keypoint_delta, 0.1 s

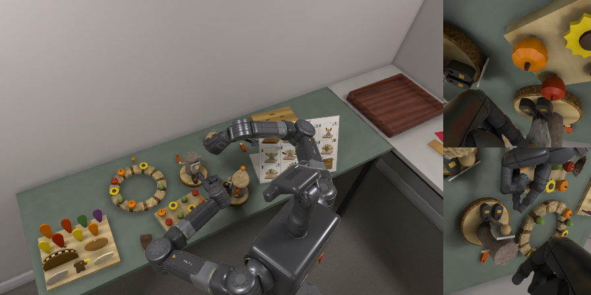R 39 1133 1022, -37 50 78, -47 62 -62, 16, tips 15 25 124, 16 69 125, 7 44 74, -10 40 66, -21 39 60. L 5 1264 926, -59 9 80, -49 -83 -27, 0, tips 15 -39 124, 17 -50 125, 6 -44 68, -10 -41 61, -21 -40 55. Base. Camera 1374, 6 75 66, 100 -7 0

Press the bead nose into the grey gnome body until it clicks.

R500500500502497502498503497t500501500i500500500m500499499r500500500l500500500 L499514508514482510512484510t501495499i501504499m500500500r500500500l500500500 B500500500
